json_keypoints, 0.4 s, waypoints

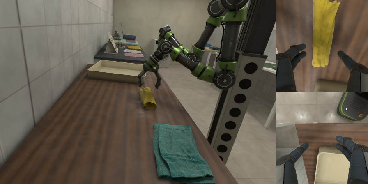R 471 -424 993, 0 -1 -100, -43 90 0, 72, tips 0 -45 145, 12 44 147, -12 44 146. L 416 225 916, 0 0 -100, 94 34 0, 84, tips 0 51 145, 12 -50 146, -12 -50 147. Base. Camera 247 1174 1249, 22 -90 -37, -96 -27 10
{"right": {"points": [471.2, -422.9, 1113.4, 490.6, -465.2, 993.5, 451.3, -381.9, 993.2], "thumb": [0.0, -45.2, 145.2], "index": [11.5, 44.1, 146.6], "middle": [-11.5, 44.0, 146.3]}, "left": {"points": [416.5, 225.5, 1035.9, 465.1, 243.2, 915.8, 367.3, 207.6, 916.1], "thumb": [0.0, 51.1, 145.5], "index": [11.5, -50.3, 146.4], "middle": [-11.5, -50.0, 146.8]}, "base": [0.0, 0.0, 0.000]}

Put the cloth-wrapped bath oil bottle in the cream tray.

{"right": {"points": [471.2, -423.0, 1113.2, 490.8, -465.7, 993.4, 451.3, -381.8, 993.0], "thumb": [0.0, -46.0, 145.2], "index": [11.5, 45.2, 146.7], "middle": [-11.5, 44.8, 146.3]}, "left": {"points": [417.4, 221.4, 960.8, 466.0, 239.2, 840.6, 368.0, 203.4, 841.0], "thumb": [0.0, 51.1, 145.6], "index": [11.5, -50.8, 146.9], "middle": [-11.5, -49.7, 146.1]}, "base": [-0.1, 0.0, 0.000]}
